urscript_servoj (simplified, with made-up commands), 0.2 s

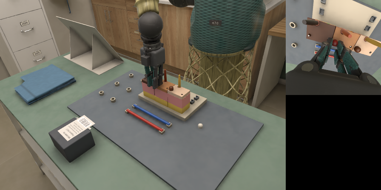R joints 144 9 17 115 -30 -35 52, 665 -129 137, 1 0 -100, 29 96 0, 17. Torso joints 647. Base. Camera 1342 215 618, -70 -42 -58, -45 89 -10
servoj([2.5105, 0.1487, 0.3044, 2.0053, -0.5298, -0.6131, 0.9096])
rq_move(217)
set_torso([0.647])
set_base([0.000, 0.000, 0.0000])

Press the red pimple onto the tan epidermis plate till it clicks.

servoj([2.5134, 0.1505, 0.3066, 2.0044, -0.5278, -0.6163, 0.9092])
rq_move(234)
